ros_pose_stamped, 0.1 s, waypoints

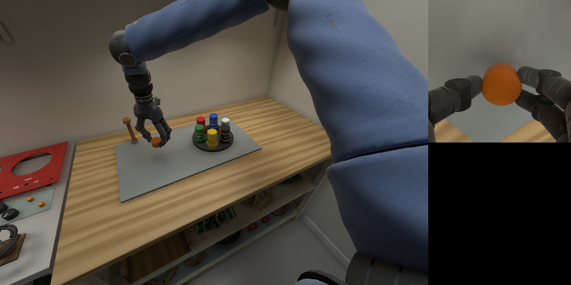R 743 42 986, 0 1 -100, -58 -82 -1, 36, tips 0 -30 175, 15 29 178, -15 29 177. Base. Camera 138 -29 1433, 73 -23 -64, -30 -95 0
pose: {position: {x: 0.7428, y: 0.0424, z: 0.9856}, orientation: {x: -0.953, y: 0.303, z: 0.003, w: 0.004}}
gripper: {position: 0.0358}
thumb: {thumb_x: 0.0000, thumb_y: -0.0296, thumb_z: 0.1752}
index: {index_x: 0.0152, index_y: 0.0287, index_z: 0.1775}
middle: {middle_x: -0.0152, middle_y: 0.0287, middle_z: 0.1774}
base: {forward: 0.0000, left: 0.0000, turn_left: 0.000}

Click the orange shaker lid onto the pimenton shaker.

pose: {position: {x: 0.7576, y: -0.0070, z: 1.0086}, orientation: {x: -0.963, y: 0.270, z: 0.002, w: 0.000}}
gripper: {position: 0.0214}
thumb: {thumb_x: 0.0000, thumb_y: -0.0069, thumb_z: 0.1673}
index: {index_x: 0.0152, index_y: 0.0100, index_z: 0.1721}
middle: {middle_x: -0.0152, middle_y: 0.0100, middle_z: 0.1714}
